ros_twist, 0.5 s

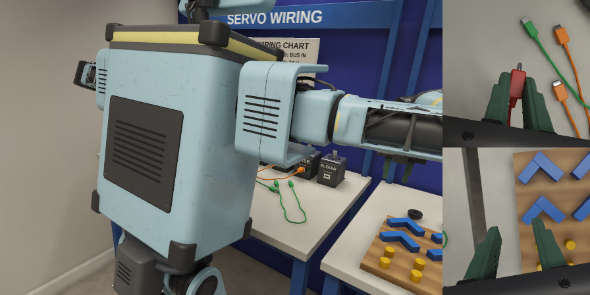R 394 -405 222, 30 5 -95, 14 -99 -1, 36. L 420 623 124, 38 31 -87, 62 -78 0, 15. Base. Camera -494 -508 566, 73 60 -34, 64 -77 2

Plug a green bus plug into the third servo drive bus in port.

right_twist: {linear: {x: 0.000, y: 0.000, z: 0.000}, angular: {x: 0.00, y: 0.00, z: 0.00}}
right_gripper: {position: 0.036}
left_twist: {linear: {x: -0.089, y: 0.186, z: -0.091}, angular: {x: 0.00, y: 0.00, z: 0.76}}
left_gripper: {position: 0.000}
cmd_vel: {linear: {x: 0.000, y: 0.000}, angular: {z: 0.000}}
